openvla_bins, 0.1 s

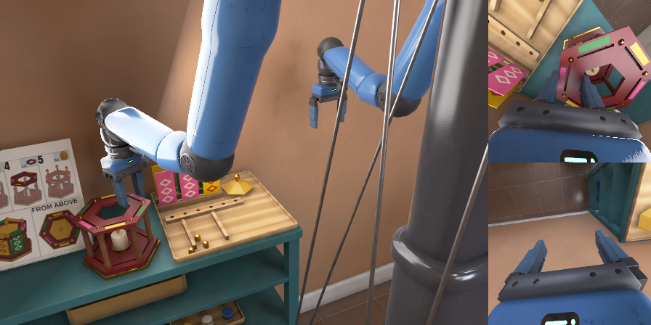R 269 -135 1248, 5 89 44, -91 23 -36, 94. L -290 88 993, 6 90 44, -61 38 -69, 43. Base. Camera 1450, -5 -89 -44

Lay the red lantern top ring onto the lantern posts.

128 128 128 128 128 128 255 128 130 129 128 128 128 89 128 128 128
